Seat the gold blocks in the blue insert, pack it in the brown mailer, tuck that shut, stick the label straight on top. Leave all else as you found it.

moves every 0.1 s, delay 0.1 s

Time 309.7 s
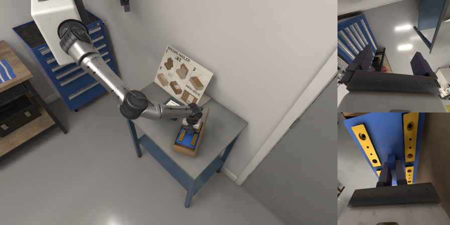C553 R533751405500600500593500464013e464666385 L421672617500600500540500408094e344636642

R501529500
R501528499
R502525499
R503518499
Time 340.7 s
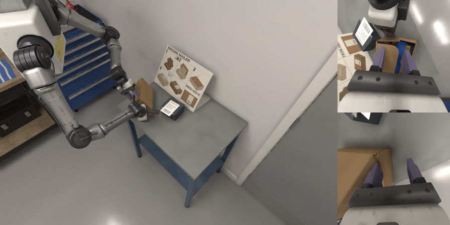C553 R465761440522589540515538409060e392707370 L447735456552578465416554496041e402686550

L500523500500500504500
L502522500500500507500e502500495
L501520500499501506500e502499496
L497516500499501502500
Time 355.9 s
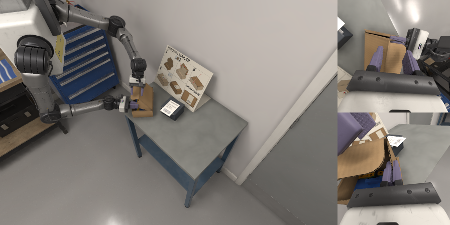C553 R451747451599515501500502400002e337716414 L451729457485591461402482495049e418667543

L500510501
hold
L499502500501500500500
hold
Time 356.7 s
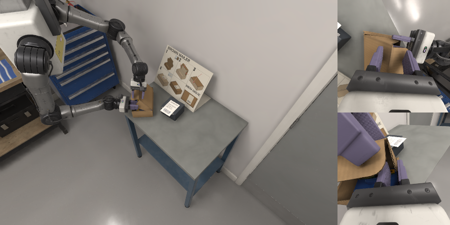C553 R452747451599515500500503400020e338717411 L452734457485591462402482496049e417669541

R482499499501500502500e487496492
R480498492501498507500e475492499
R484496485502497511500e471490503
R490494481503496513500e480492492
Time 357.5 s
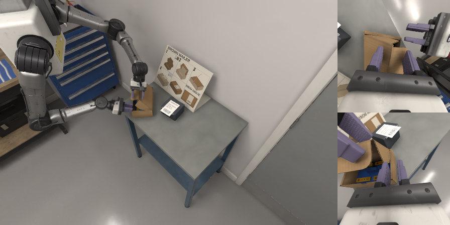C553 R443744442592538508506508401020e331713397 L451734457485591462402482496049e417669541

R505502489504494517500
R510505493504495517500
R514508497503495518500
R517509499503494518500
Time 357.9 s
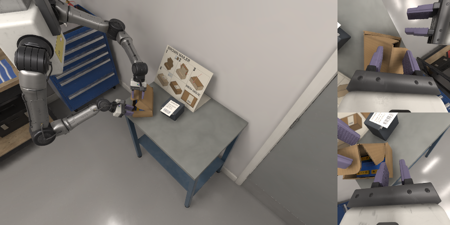C553 R445745437579558518511515402033e345712377 L451734457485591462402482495049e417669541

R519510500504494518500
R519510501504495518500
R518510502504495517500
R518510501503494517500
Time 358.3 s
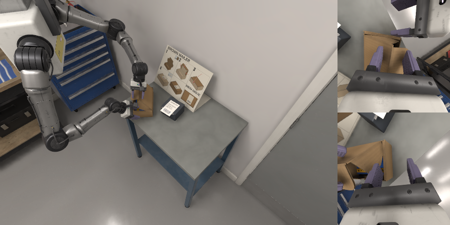C553 R453749437560575527514523404060e365711369 L451734457485591462402482495049e417669541

R518509500503494517500
R518509501504495517500
R517510502504495517500
R514512503503496514500
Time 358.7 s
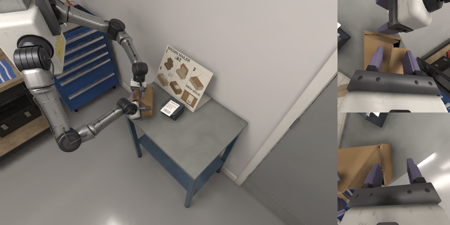C553 R460753438537586535514531406060e382708367 L451734457485591462402482496049e417669541

R509516507502497509500
R503519509501498505500
R500516505
R499511501
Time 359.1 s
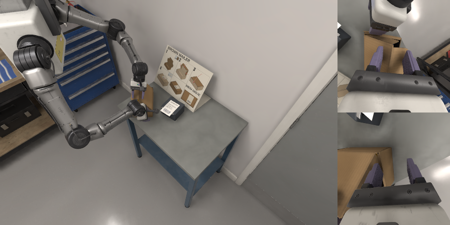C553 R465759440522589539514536408060e391708371 L452734457485591462402482496049e417669541

hold
hold
L497504501500500495496
L494507501500501489494
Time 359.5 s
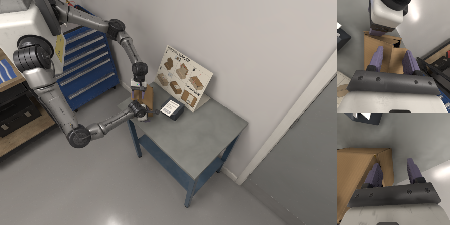C553 R465761440522589540514538408060e391708372 L452734457485591462402482496049e417669541

L493509501500501486500
L495508501501500484500
L495508500501500483497
L496508500500500483500e497502507
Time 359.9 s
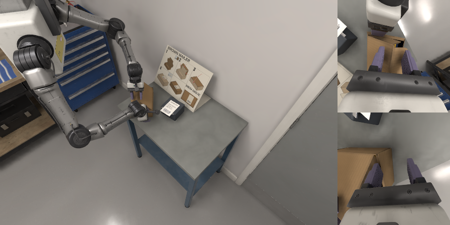C553 R465761440522589540514538409060e391708372 L450737457503593463400501496043e416669545

L496508500500500483497
L497508501500500484500
L497510500500500485500
L498511500501500486500
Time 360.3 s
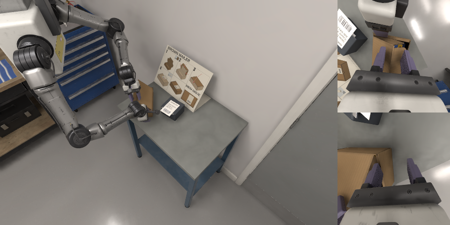C553 R465761440522589540514538409060e391708372 L448740457525590463403526496038e414672547

L497513500501500487500
L497514501500500489500
L498510501500500493500
L499505501
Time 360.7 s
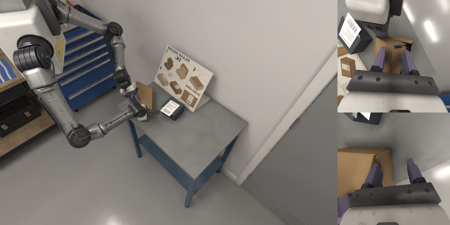C553 R465761440522589540514538409060e391708372 L447744456542583464410544497039e409679548

hold
hold
L499507501500500495500
L497512501500500490500
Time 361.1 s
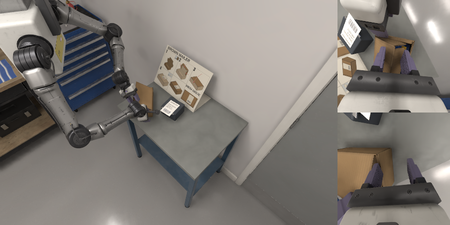C553 R465761440522589540514538409060e391708372 L447745456544582464411546497038e408680548

L495514501501500488500
L497513501501499488500
L498512501500499489500
L498511501500500492511
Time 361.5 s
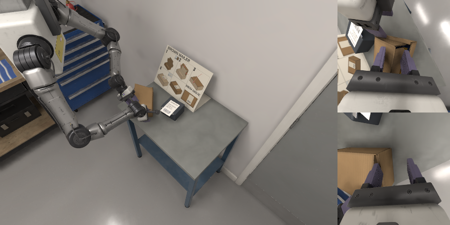C553 R465761440522589540514538409060e391708372 L445750456558573465421561497039e402687548

L495509501500500503500e500500499
L492508501500500514500e510490498
L491506501500500519500e514486498
L490506501500500520500e513486498
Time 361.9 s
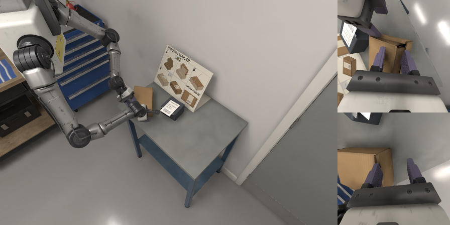C553 R465761440522589540514538409060e391708372 L442753456552578464416554497045e402688547

L491505501500500519500e513486497
L492505500500500519500
L494506500500500518500
L496505500499500515500
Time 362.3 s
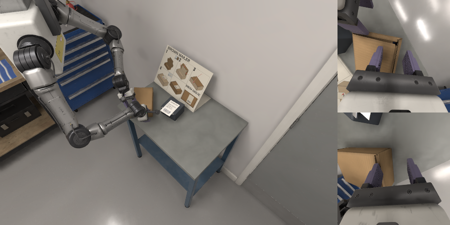C553 R465761440522589540514538409060e391708372 L439755456529589464405530497050e407682546

L497505500499500511500
L498506500500500507500
L498506500
L498505500
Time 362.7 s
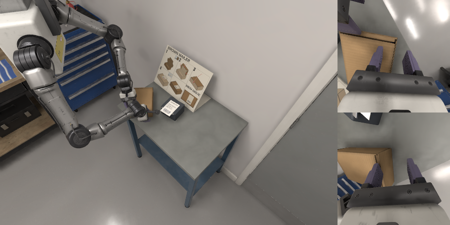C553 R465761440522589540514538409060e391708372 L439757456516592463401516497050e410680544

L498504500
hold
hold
hold
R499495497 L499491502
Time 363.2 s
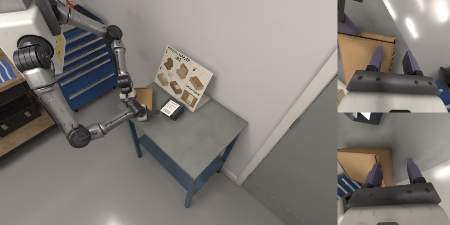C553 R465761440522589540514538409060e391708372 L438758456516592463401516497050e409680544

R500485496500502499466 L498480505
R505483497507504498500 L493468514
R510489497513505498500 L486463522e502479533
R511496498516506498500 L480463529
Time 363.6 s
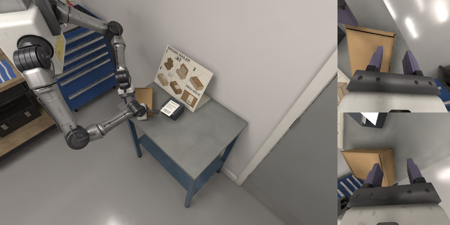C553 R466756439524586545511543411060e390707370 L436748460516592463401516497050e410677549

R512499499517507498500 L477464530
R511501499518507498500 L478463531
R511502499518507497500 L481462531500500501500
R512501498517507497500 L486460531
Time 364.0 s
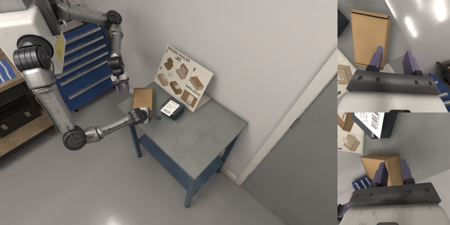C553 R471755439532571562504565424028e387708369 L427732473516592463401516497050e408668566

R512501498517506498500 L489458530
R512501498517506498500 L492457529e492466532
R512501498517507497500 L493459528e491466529
R511501498518507497500 L495466523e490473524
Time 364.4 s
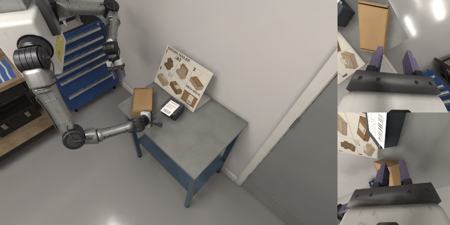C553 R476755438540553575500582442026e385710372 L422715486516592463401516497050e404656580

R511500498518507498500 L496476516e492480517
R512500497517507498500 L498488508
R513500497517507497500
R512501497517507498500
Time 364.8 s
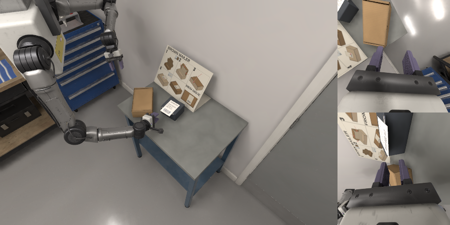C553 R481756437549531581498594465026e383714381 L421706491516592463401516497050e401647587

R511501497517507498500
R512500497517506498500
R512500498517506498500
R513500503512505498500
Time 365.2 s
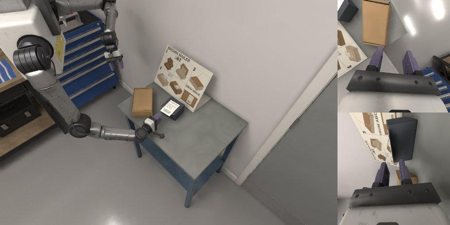C553 R486756435558508581499600490026e385716392 L420706491516592463401515497050e401647587

R512500509507503499500
R509499507
R503500503
hold
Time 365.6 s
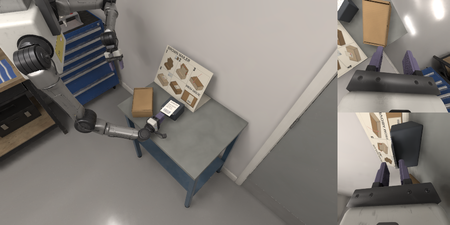C553 R490756438561500579500600500026e390716399 L421706492516592463401515497050e401647587

hold
R504500505
R508500509
R510500512
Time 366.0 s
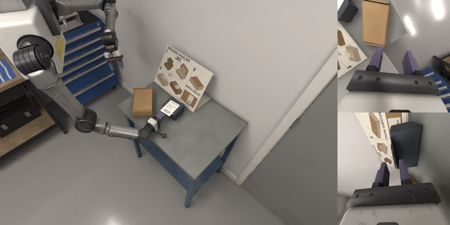C553 R491756439561500579500600500026e391716400 L420706491516592463401515497050e401647587

R509500512
R508500511
R508500510
R505500506
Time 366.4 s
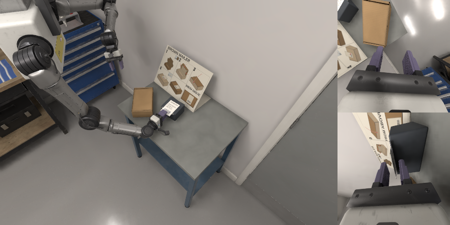C553 R495756444561500579500600500026e396715403 L421706491516592463401515497050e401647587

hold
hold
R500500499500500500474
hold
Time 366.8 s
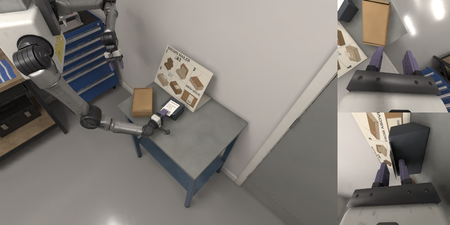C553 R496756445561500579500600500026e397715404 L420706491516592463401515497050e401647587

hold
hold
hold
hold
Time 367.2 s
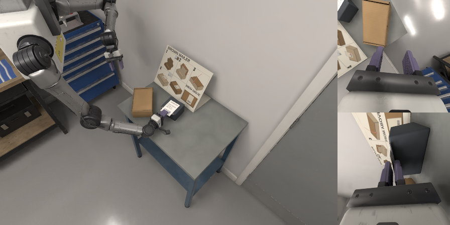C553 R496756445561500579500600500004e397715404 L421706491516592463401515497050e401647587

hold
hold
hold
hold
Re501499495
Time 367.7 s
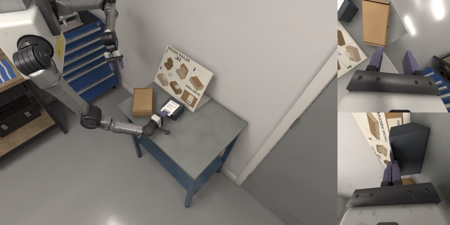C553 R496756445561500579500600500000e397715404 L421706491516592463401515497050e401647587

Re502498490
Re502498487
Re503498486
R500498500e502497486
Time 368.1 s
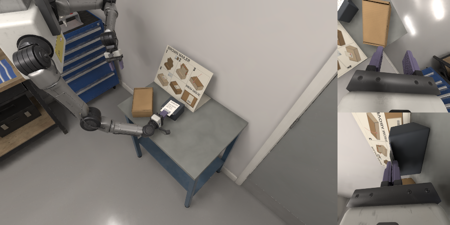C553 R496756445561500579500600500000e398714401 L420706491516592463401515497050e401647587

R500491500e497499486
R500482500500500500500e491501486
R498475500500501500500e486502484
R495472503499503501500e482502481
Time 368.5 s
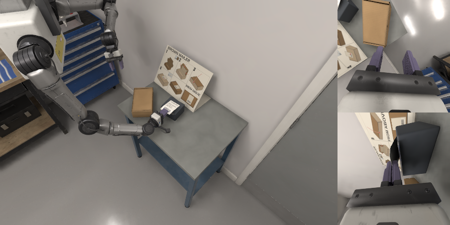C553 R496751445561500579500600500000e397714395 L421706491516592463401515497050e401647588

R485471508497508503500
R474472514496513504500
R466474518496516505500 L499500500
R465476519496518505500
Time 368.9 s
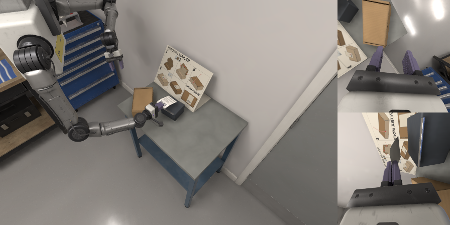C553 R488739449571507570495600495000e385715386 L420706491515592463401515497050e401647587

R464481518497519503500e487493475
R463488517498519502500e479503498
R461496520499519501500e463514524
R462501520500519500500e451517543
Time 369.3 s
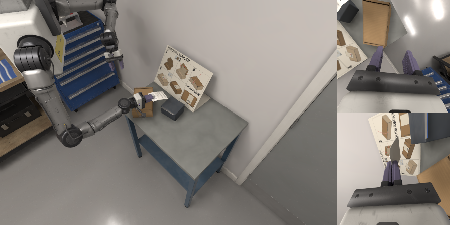C553 R472732457587514548488599493000e377713376 L421706491516592463401515497050e401647587

R463508519501519498500e443515556
R463515518501519496500e447509557
R464524517501519494500e460504550
R467528516501517492500e478501538
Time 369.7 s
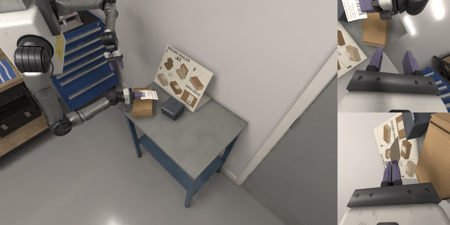C553 R456736465597510521490599497000e355719396 L420706491515592463401515497050e401647587

R474524514501513492500
R481518510501509494500
R490510505500505497500
R497503502500502499500
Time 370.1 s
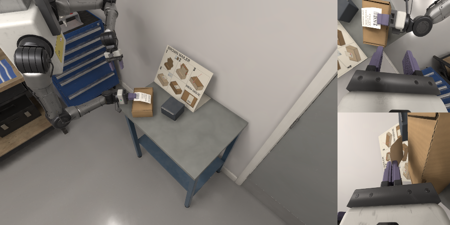C553 R446746470600500504500600500000e349719408 L421706491516592463401515497050e401647587

hold
hold
hold
hold
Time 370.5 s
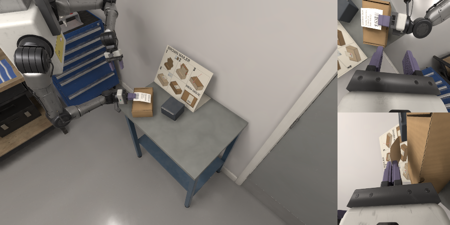C553 R445746470600500503500600500000e349719409 L421706491516592463401515497050e401647587

R500507499
R500514500
R499515500500500501500
R499513500500500504500
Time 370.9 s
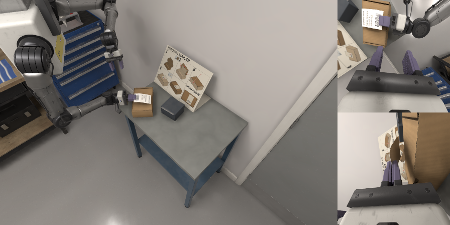C553 R445750470600500503500600500000e351719409 L421706491516592463401515497050e401647587

R498511500500500509500
R498510500499500513500
R498507500499500513500
R499503500500500510514
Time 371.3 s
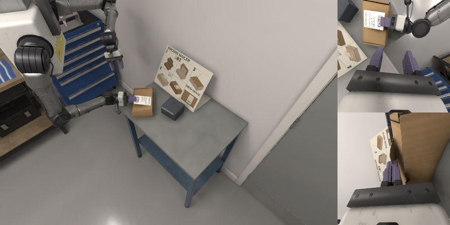C553 R445754470599514503486599499000e348719412 L421706491516592463401515497050e401647587

R500500500
R500497500500500502500
R501496500
R500496500
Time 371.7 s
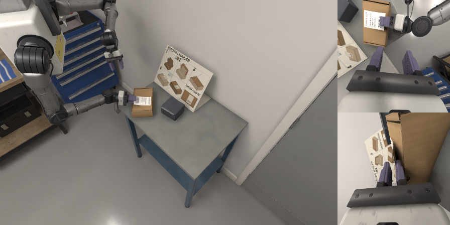C553 R445754470598521503479598499014e344718414 L421706491516592463401515497050e401647587

R500498500
hold
hold
hold
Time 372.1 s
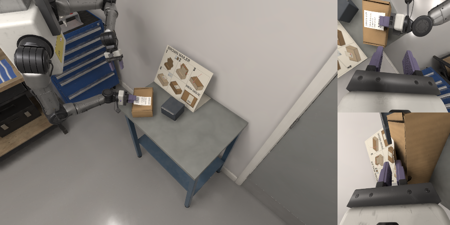C553 R445753470598521503479598499014e344718414 L421706491516592463401515497050e401647587

R496499500
R492499500
R488499500
R487499500
R486499499
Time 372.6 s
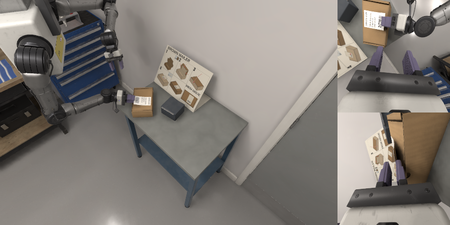C553 R442753470598521503479598499014e341717414 L421706491516592463401515497050e401647587

R487499499
R492499499
hold
hold
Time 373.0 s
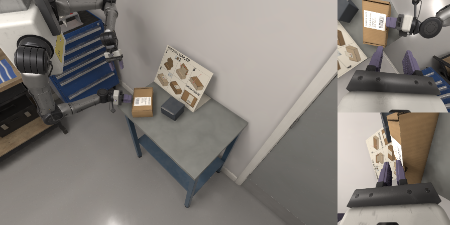C553 R437752469598521503479598499014e338716413 L420706491516592463401515497050e401647587

hold
R501489500
R503480500500500502486e491497504
R508484501500500509500e489496515
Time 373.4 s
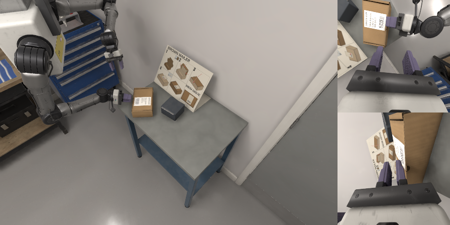C553 R437749469598521503479598499014e337716413 L421706491516592463401515497050e401647587

R514493501500500516500e492495525
R516499501500500518500
R517502500499500518500
R517505500499500519500
